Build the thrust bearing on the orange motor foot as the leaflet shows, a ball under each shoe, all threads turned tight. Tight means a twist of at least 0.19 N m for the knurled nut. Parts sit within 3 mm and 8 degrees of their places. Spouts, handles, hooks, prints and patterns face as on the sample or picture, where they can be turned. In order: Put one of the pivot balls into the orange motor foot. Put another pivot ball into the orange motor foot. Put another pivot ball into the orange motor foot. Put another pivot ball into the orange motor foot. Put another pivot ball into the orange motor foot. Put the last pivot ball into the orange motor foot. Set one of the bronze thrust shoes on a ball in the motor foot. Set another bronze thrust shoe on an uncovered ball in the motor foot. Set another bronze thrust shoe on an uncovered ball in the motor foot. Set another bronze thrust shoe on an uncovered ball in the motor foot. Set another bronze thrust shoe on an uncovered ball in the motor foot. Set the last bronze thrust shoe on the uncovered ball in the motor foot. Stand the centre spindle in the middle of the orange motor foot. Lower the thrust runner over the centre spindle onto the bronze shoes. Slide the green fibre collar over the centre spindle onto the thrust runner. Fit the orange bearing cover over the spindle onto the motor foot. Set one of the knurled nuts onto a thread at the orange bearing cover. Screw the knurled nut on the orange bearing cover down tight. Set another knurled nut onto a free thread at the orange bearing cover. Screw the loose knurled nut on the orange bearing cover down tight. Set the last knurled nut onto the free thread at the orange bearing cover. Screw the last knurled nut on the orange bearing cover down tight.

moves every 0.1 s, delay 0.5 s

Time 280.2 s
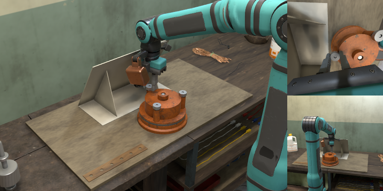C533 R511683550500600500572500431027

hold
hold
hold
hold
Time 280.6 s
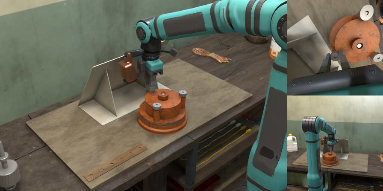C533 R511683550500600500543500409027

R500499499500480500510
R500499500500461500509
R500498500500445500500
R500498500500440500500
R500498499500439500500
R500499499500443500500
R501499499500459500500
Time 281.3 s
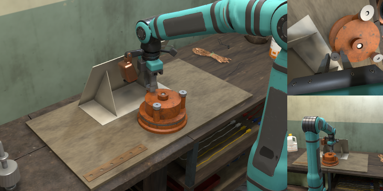C533 R511683550500600500557500418036

hold
R501499500
hold
hold
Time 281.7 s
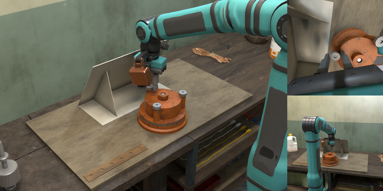C533 R511682550500600500596500472036

hold
R500499499500516500483
R500499499500531500500
R500499499500545500500
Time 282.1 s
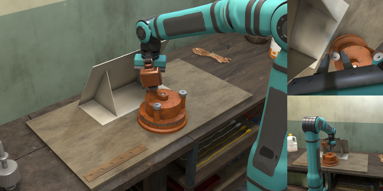C533 R511682550500600500600500491036

R500499499500549500500
R500499499500548500500
R500499499500544500500
R500499499500537500500
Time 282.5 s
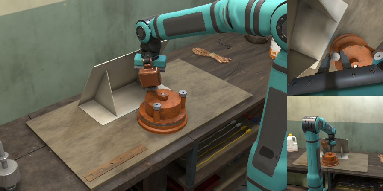C533 R511682550500600500597500477027

R500499499500530500500
R500499499500522500500
R500499499500515500500
R500499499500510500500
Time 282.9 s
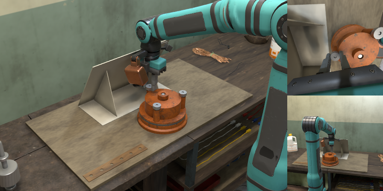C533 R511682550500600500572500430027

R500499499500506500500
R500499499500504500500
hold
hold
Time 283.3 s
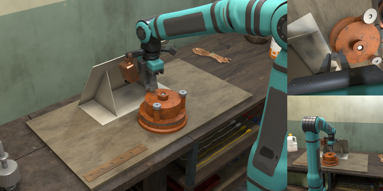C533 R511682550500600500548500412027

hold
R500499499500480500510
R500499500500461500509
R500499500500445500500
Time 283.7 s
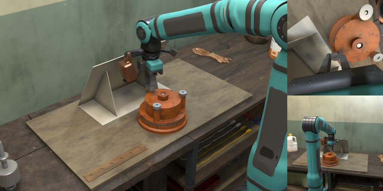C533 R511682550500600500543500410027

R500499500500441500500
R500499499500440500500
R500499499500443500500
R501499499500459500500
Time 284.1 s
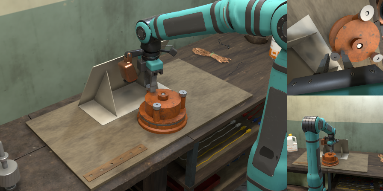C533 R511682550500600500557500418036

R501499500
hold
hold
hold
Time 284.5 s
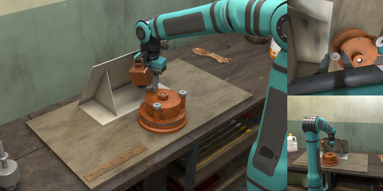C533 R511683550500600500596500472036

R500499499500508500483
R500499499500517500500
R500499499500528500500
R500499499500535500500
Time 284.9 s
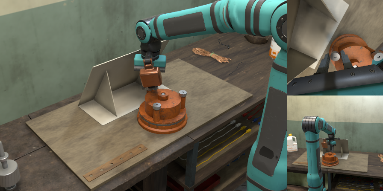C533 R511683550500600500600500490036

R500499499500534500500
R500499499500529500500
R500499499500522500500
R500499499500516500500
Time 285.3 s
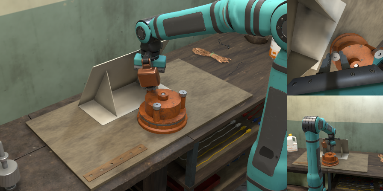C533 R511683550500600500597500476027

R500499499500512500500
R500499499500508500500
hold
hold
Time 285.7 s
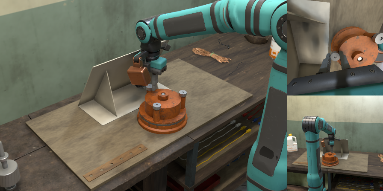C533 R511683550500600500583500444027

hold
R500499499500502500512
hold
hold
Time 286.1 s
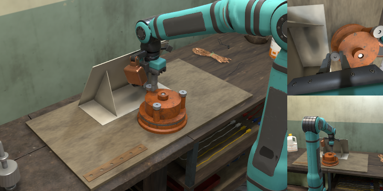C533 R511683550500600500577500437027

hold
hold
hold
R501487499500500500512
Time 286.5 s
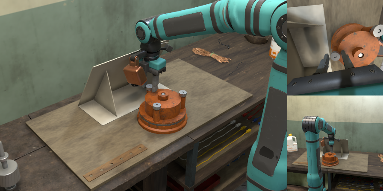C533 R511683550500600500577500436039

R501474498
R504456495
R509444489
R517440480
R525442471
R532450464
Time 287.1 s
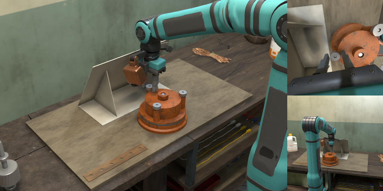C533 R511681550500600500576500435051

R535459460
R531472464
R524484472
R514493484
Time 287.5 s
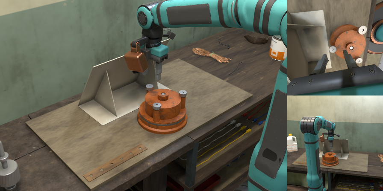C533 R514664546500600500576500435051

R507497492
hold
hold
hold
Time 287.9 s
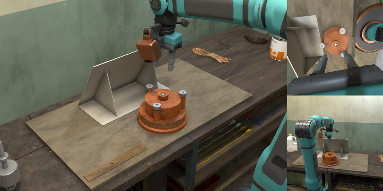C533 R525651534500600500576500435051

hold
hold
hold
hold
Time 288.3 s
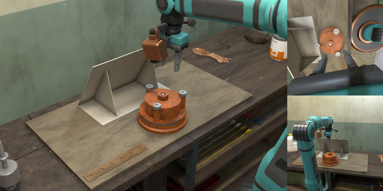C533 R527650531500600500576500435051

hold
hold
hold
hold
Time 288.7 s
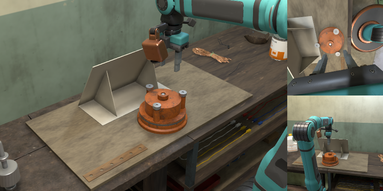C533 R527650531500600500576500435051

hold
hold
hold
hold
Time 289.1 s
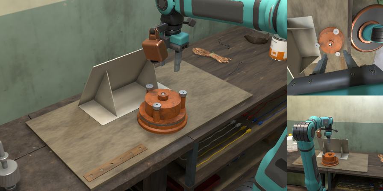C533 R527650531500600500576500435051

done
